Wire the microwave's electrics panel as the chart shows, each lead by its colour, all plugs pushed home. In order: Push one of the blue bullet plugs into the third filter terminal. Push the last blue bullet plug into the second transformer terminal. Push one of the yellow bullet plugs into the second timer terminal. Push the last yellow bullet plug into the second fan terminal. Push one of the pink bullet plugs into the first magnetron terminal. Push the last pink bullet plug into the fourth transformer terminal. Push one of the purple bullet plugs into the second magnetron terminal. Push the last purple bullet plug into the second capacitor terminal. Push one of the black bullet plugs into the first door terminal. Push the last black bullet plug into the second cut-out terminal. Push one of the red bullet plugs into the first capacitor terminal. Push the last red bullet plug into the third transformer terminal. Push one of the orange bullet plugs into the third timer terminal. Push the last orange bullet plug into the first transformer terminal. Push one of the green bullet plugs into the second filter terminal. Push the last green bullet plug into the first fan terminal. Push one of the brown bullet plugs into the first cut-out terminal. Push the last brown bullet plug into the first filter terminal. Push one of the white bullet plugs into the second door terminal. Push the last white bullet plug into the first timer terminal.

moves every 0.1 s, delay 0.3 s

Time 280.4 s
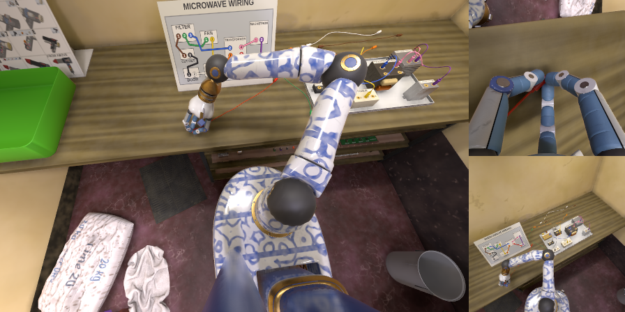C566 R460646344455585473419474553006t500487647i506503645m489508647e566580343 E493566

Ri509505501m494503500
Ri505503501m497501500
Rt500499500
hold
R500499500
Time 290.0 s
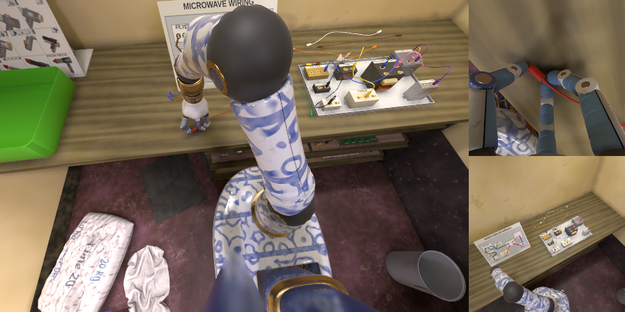C566 R465647349489599491577514563020t500463649i507505647m493504647e504535298 E493566

R502501503482500523500t500502501
R502500502485500520500i499501501m500501501
R502500502488500516500i500501500m500502500
R501500501493500509500m501501500
hold
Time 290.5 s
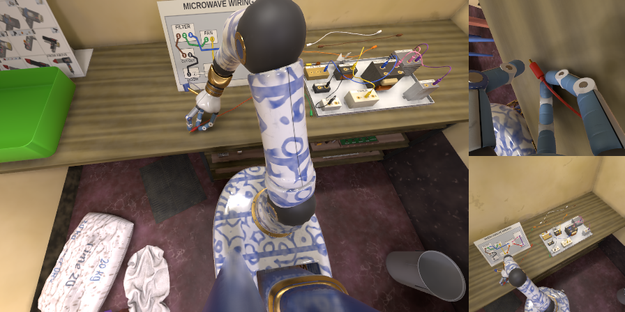C566 R465647349453580462562560550021t500460646i507503647m493503647e512541314 E493566

hold
hold
Rt500503500i497498500m503498500
Rt500505500i495497500m505497500
Rt500505499i494497499m506497499
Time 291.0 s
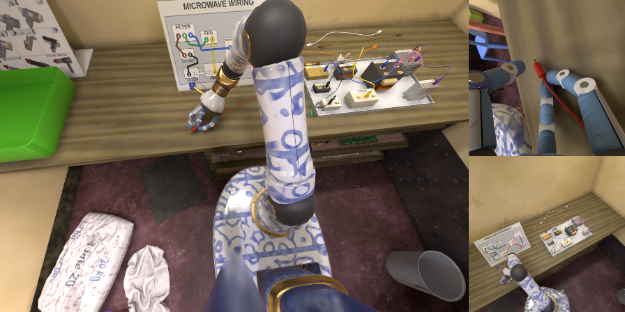C566 R465647349445571456555571545022t500461647i507504647m493504647e514545321 E493566

Rt500505500i493497499m506497499
Rt500505500
Rt500504500i494498498
Rt500505500m505499498
Rt500505500
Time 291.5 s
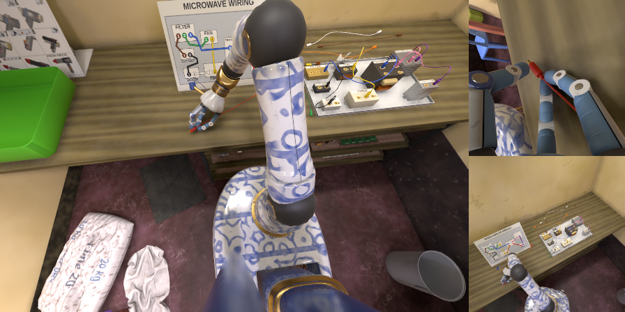C566 R465647349445571456555571545014t500467646i506502649m494502649e514545321 E493566

Rt500505500
Rt500505500
Rt500505500
Rt500505500
Rt500505500
